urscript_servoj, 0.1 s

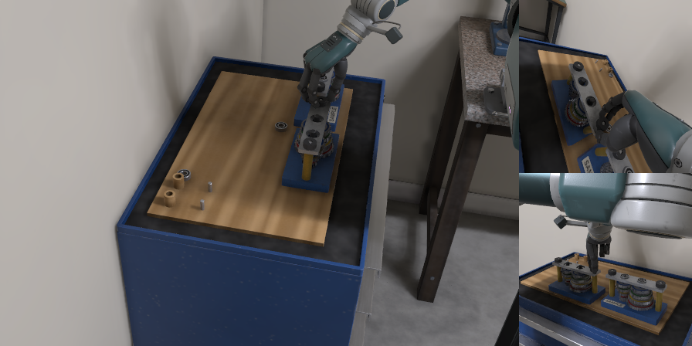R joints 78 83 -96 130 68 -41 15, 419 -203 122, 2 1 -100, 78 63 2, 25, tips 15 27 124, 24 67 125, 6 67 125, -10 43 56, -22 42 51. Torso joints 862. Base. Camera 334 950 831, 14 -77 -62, -98 -21 3
servoj([1.3682, 1.4410, -1.6689, 2.2685, 1.1840, -0.7101, 0.2591])
rq_move(188)
set_thumb([0.015, 0.027, 0.124])
set_index([0.024, 0.067, 0.125])
set_middle([0.006, 0.067, 0.125])
set_ring([-0.010, 0.043, 0.056])
set_little([-0.022, 0.042, 0.051])
set_torso([0.862])
set_base([0.000, 0.000, 0.0000])

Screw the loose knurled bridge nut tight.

servoj([1.4491, 1.4136, -1.7338, 2.1540, 1.6027, -0.7034, -0.3416])
rq_move(187)
set_index([0.024, 0.066, 0.125])
set_middle([0.006, 0.066, 0.125])
set_ring([-0.010, 0.044, 0.056])
set_base([0.000, 0.000, -0.0001])
